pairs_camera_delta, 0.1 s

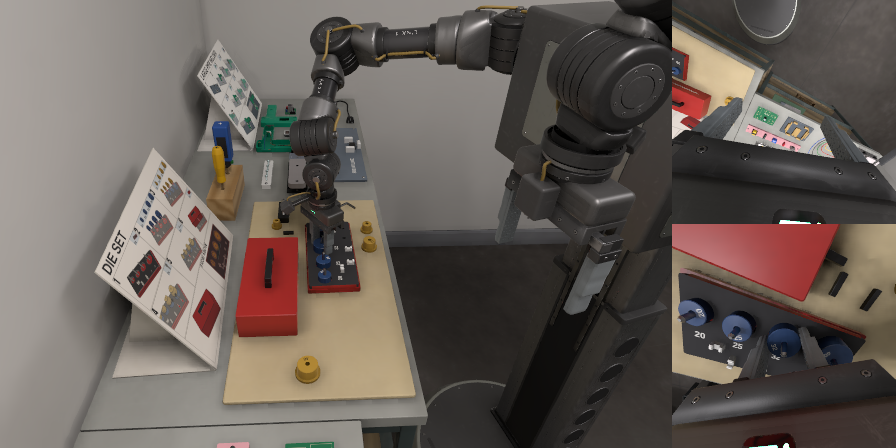R -35 50 1137, -2 81 59, -61 -47 63, 41. L 224 44 512, -2 81 59, 32 56 -76, 110. Base. Camera 755, 2 -81 -59

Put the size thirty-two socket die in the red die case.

R: position x=+0 y=+0 z=+0 grip=+10 | L: position x=+0 y=+0 z=+0 | base forward=+0 left=+0 turn_left=+0.0
